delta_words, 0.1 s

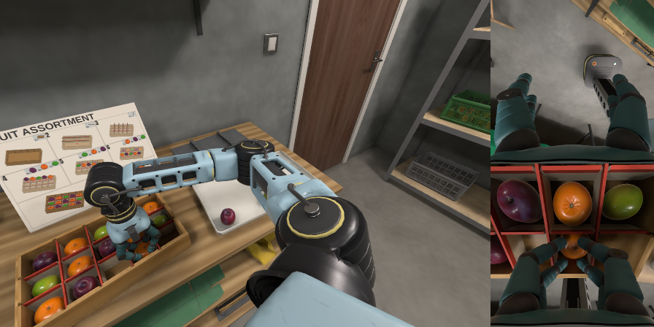R -266 498 290, 0 100 0, 76 0 65, 14, tips 19 -15 131, 19 15 131, -19 15 131, -19 -15 131. L -416 261 -302, 0 100 0, 46 0 89, 112, tips 19 66 131, 19 -66 131, -19 -66 131, -19 66 131. Base. Head -62 38. Camera 557, 0 61 79, 100 0 0

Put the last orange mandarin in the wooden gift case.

R near 5 tipaway 0 close 1t500500500i500500500m500500500r500500500 L right 0 B500500500 E501500
